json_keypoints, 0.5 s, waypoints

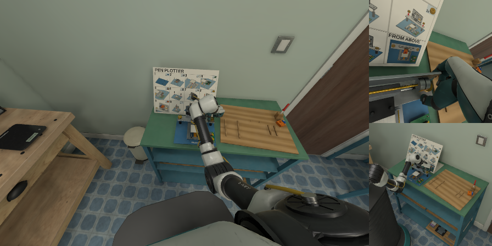R 551 -328 77, 1 -1 -100, 55 -84 2, 23, tips 16 19 125, 15 71 125, 7 43 72, -10 41 63, -21 39 56. Base. Head -15 48. Camera 82 -24 655, 62 -17 -76, -26 -97 1
{"arm": {"points": [549.7, -326.8, 197.5, 539.2, -310.2, 77.2, 562.7, -346.0, 77.8], "thumb": [15.6, 19.4, 124.6], "index": [15.2, 70.9, 125.4], "middle": [6.6, 43.5, 72.3], "ring": [-10.0, 40.9, 62.6], "little": [-21.5, 39.4, 56.1]}, "base": [0.0, 0.0, 0.000], "head": [-0.260, 0.837]}

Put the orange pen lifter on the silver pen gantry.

{"arm": {"points": [549.4, -326.9, 218.8, 540.2, -312.1, 98.4, 561.7, -345.0, 99.2], "thumb": [14.7, 22.5, 124.7], "index": [15.2, 70.0, 125.4], "middle": [6.6, 43.5, 74.3], "ring": [-9.9, 39.9, 66.0], "little": [-21.5, 39.4, 59.1]}, "base": [0.1, -0.1, 0.000]}
